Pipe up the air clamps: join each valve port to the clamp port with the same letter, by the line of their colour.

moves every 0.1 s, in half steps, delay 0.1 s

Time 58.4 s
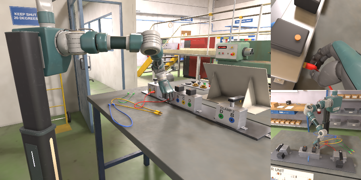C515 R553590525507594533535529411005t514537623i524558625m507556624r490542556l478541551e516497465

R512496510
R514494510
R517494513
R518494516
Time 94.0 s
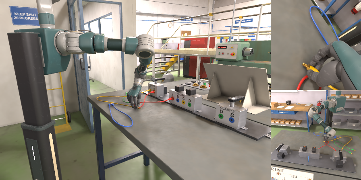C515 R500598517503600499449501414007t521534624i523557625m507556625r490540563l479540557e510501478

R493494494t498527489i498488495r500500497l500500498
R494476490
R496460486m498488494r500501497l500500498
R493458481
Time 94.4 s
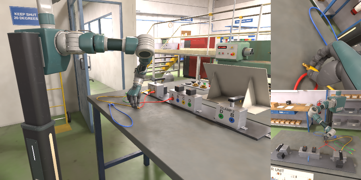C515 R499596516502600499449500414006t520535624i524556625m507556625r490540559l479540554e510501476

R492470483
Rt498523491i498489496m501489495r499501499l500501499
hold
hold
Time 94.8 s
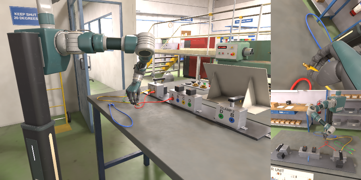C515 R498590514502600499449500414006t520535624i524556625m505555625r490541557l479540552e510499471

R499500496
R512504479t498524490m498488493r500501499
R527512462501500502500t499525489i497488495
R533518455501500504500t499527489m498487493r500501499
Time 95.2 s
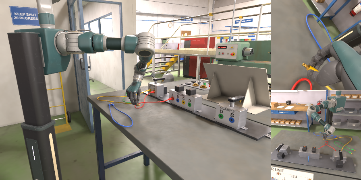C515 R499590513502600498449500414006t520535624i524556625m507556625r490542557l478541552e510499470

R530522461
R518526474
R506526485t499520492i499490496m498491495l500501499
R499516496t500507498i500497499m499497499l500501500
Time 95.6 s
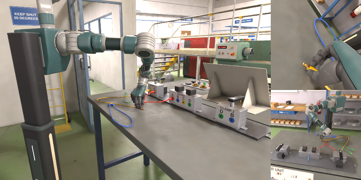C515 R505595505500600499449499414006t520535624i523556625m507555625r490542556l478541552e509500465

R498506499t500499500i500501500m501500500l500500501
R498502499500504500500t500499500i499501500m501501500l500499501
R498504499501506498500t499499500i499502500m501502500
R498508499499508498500t499499500i500502500m500503500
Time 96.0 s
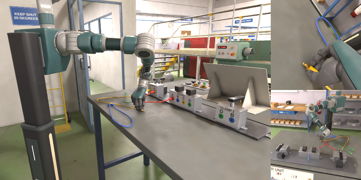C515 R506597504500600499448499415010t520533625i523558625m507556625r490543556l478541552e509500466

R496510499499508498500t495505499i501498499m499498499r500498510l501498507
R496508499499508498500t497516495i500492497m498492497r500498508l501498506
R496508499499508498500t499525491i498487496m498487495r500500503l501500502
Rt500528489i498487495m499487494r500500497l501501498
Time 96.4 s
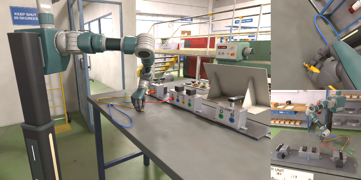C515 R506598504502600498443499418010t519533625i524558625m506557625r490540563l478539557e509501467

Rr500500497
Rr500500497l501501498
Rt501527488l500500498
hold
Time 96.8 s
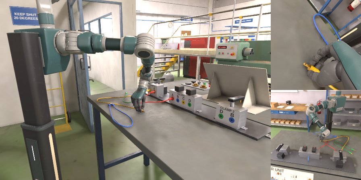C515 R506598505502600497441499419008t519533624i524557625m507556625r490541560l479540555e509501467

Rr500501497l500500498
hold
hold
R501476498499500498500t502527489i497488495m499489495r500501499l500501499
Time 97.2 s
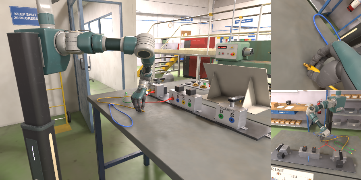C515 R506599504502600497441499419008t519533624i524557625m507555624r490542557l478540552e509501467

R509446496497500495500
R528422496493498490500
R546420492490494483500
R550438493491484481500
